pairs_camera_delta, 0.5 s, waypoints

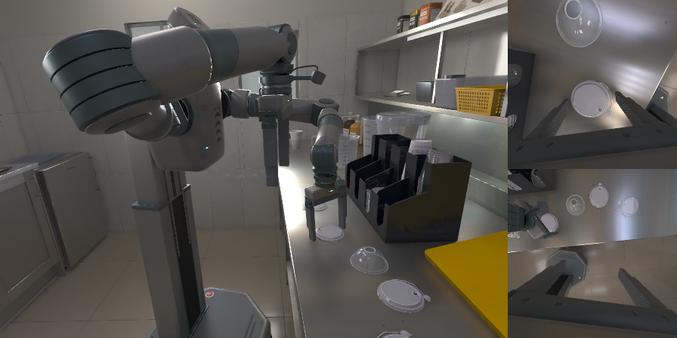R 56 2 623, 6 95 30, -28 30 -91, 128. L 243 202 906, 13 94 33, -90 25 -36, 110. Base. Camera 494, -6 -95 -30

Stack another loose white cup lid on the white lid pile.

R: position x=+0 y=+0 z=+0 rotation rx=-0.1 ry=+0.0 rz=+0.0 | L: position x=-1 y=-9 z=-3 grip=-19 | base forward=+0 left=+0 turn_left=+0.0
